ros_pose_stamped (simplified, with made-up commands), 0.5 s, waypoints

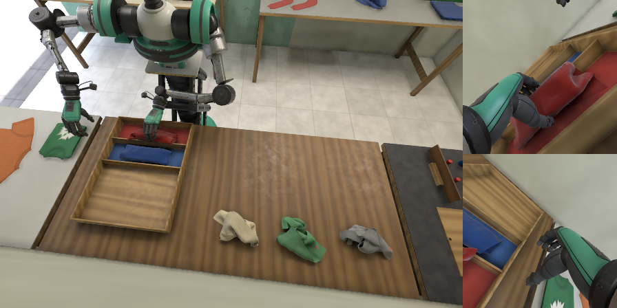R 450 -298 175, 10 2 -99, 99 8 10, 72, tips 13 -7 124, 22 80 126, 4 81 125, -13 79 122, -28 80 109. L 372 -52 56, 45 -2 -89, -87 22 -44, 70, tips 18 -3 125, 21 -92 128, 4 -84 127, -13 -83 122, -28 -84 109. Base. Camera 930 423 962, -47 -5 -88, -11 99 1
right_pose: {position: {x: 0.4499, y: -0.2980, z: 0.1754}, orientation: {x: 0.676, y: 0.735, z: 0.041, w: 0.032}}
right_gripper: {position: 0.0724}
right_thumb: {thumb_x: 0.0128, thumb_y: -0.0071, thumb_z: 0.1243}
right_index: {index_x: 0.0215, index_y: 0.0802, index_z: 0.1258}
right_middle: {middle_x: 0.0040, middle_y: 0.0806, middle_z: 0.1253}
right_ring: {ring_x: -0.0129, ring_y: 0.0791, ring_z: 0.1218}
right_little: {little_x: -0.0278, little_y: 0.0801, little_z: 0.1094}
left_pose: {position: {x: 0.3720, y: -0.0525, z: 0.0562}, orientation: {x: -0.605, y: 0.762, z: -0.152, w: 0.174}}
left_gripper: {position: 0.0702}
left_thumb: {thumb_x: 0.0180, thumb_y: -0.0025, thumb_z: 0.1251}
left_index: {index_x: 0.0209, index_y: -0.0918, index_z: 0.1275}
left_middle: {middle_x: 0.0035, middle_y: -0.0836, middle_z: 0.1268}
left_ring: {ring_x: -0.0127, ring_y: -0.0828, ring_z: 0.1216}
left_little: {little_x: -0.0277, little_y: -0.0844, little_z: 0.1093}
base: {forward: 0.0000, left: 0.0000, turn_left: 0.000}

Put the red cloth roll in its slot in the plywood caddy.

right_pose: {position: {x: 0.4499, y: -0.2979, z: 0.1750}, orientation: {x: 0.676, y: 0.735, z: 0.041, w: 0.032}}
right_gripper: {position: 0.0725}
right_thumb: {thumb_x: 0.0128, thumb_y: -0.0072, thumb_z: 0.1247}
right_index: {index_x: 0.0215, index_y: 0.0806, index_z: 0.1251}
right_middle: {middle_x: 0.0040, middle_y: 0.0807, middle_z: 0.1253}
right_ring: {ring_x: -0.0128, ring_y: 0.0790, ring_z: 0.1218}
right_little: {little_x: -0.0276, little_y: 0.0799, little_z: 0.1093}
left_pose: {position: {x: 0.3610, y: -0.0524, z: 0.0485}, orientation: {x: -0.607, y: 0.765, z: -0.140, w: 0.162}}
left_gripper: {position: 0.0555}
left_thumb: {thumb_x: 0.0163, thumb_y: -0.0223, thumb_z: 0.1248}
left_middle: {middle_x: 0.0045, middle_y: -0.0675, middle_z: 0.1232}
left_ring: {ring_x: -0.0127, ring_y: -0.0816, ring_z: 0.1216}
left_little: {little_x: -0.0277, little_y: -0.0848, little_z: 0.1093}
base: {forward: 0.0001, left: 0.0000, turn_left: 0.000}
